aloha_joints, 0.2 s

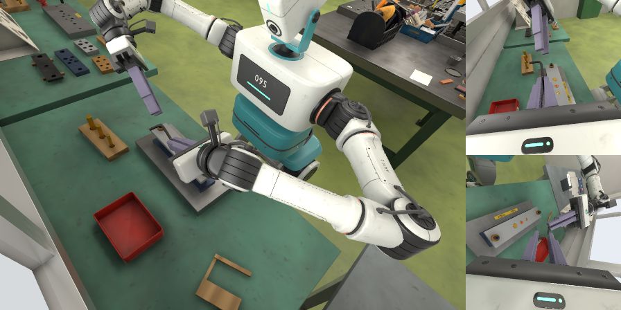R joints 117 57 -102 104 -33 60 -116, 437 -82 222, 1 81 -59, 45 52 72, 24. L joints 98 51 -86 107 -46 51 -41, 441 18 186, 1 -85 -53, -100 -4 5, 6. Torso joints 222. Base. Camera 631 392 647, -48 -44 -76, -77 63 12
[1.716, 0.896, -1.504, 1.863, -0.799, 0.899, -0.707, 0.05, 2.045, 0.999, -1.772, 1.808, -0.575, 1.044, -2.016, 0.19, 0.222, 0.000, 0.000, 0.000]

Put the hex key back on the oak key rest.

[1.905, 0.929, -1.622, 1.877, -0.889, 1.005, -0.331, 0.00, 2.168, 0.960, -1.891, 1.812, -0.586, 1.065, -1.566, 0.17, 0.222, 0.000, 0.000, 0.000]
